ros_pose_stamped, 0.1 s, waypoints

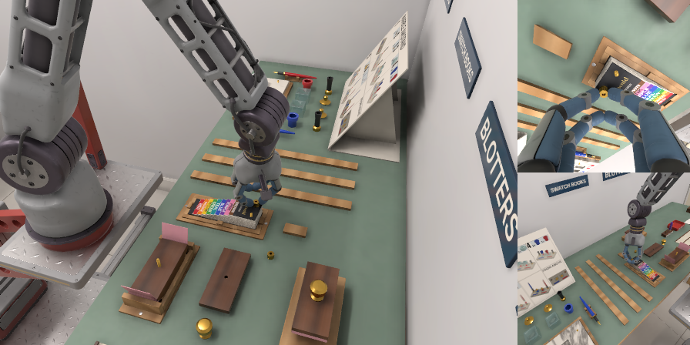R 656 158 911, -14 24 -96, -86 -51 -1, 10, tips 18 -13 147, 18 13 147, -18 7 144, -18 -6 144. Base. Camera 845 -433 1498, -22 73 -65, 96 29 0
pose: {position: {x: 0.6562, y: 0.1584, z: 0.9109}, orientation: {x: -0.861, y: 0.490, z: 0.120, w: 0.072}}
gripper: {position: 0.0100}
thumb: {thumb_x: 0.0183, thumb_y: -0.0126, thumb_z: 0.1470}
index: {index_x: 0.0184, index_y: 0.0135, index_z: 0.1470}
middle: {middle_x: -0.0184, middle_y: 0.0065, middle_z: 0.1439}
ring: {ring_x: -0.0184, ring_y: -0.0063, ring_z: 0.1438}
base: {forward: 0.0000, left: 0.0000, turn_left: 0.000}

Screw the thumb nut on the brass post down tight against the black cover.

pose: {position: {x: 0.6519, y: 0.1559, z: 0.9163}, orientation: {x: -0.924, y: 0.356, z: 0.129, w: 0.053}}
gripper: {position: 0.0118}
thumb: {thumb_x: 0.0183, thumb_y: -0.0141, thumb_z: 0.1470}
index: {index_x: 0.0184, index_y: 0.0137, index_z: 0.1466}
middle: {middle_x: -0.0184, middle_y: 0.0081, middle_z: 0.1440}
ring: {ring_x: -0.0184, ring_y: -0.0079, ring_z: 0.1439}
base: {forward: 0.0000, left: 0.0006, turn_left: 0.000}
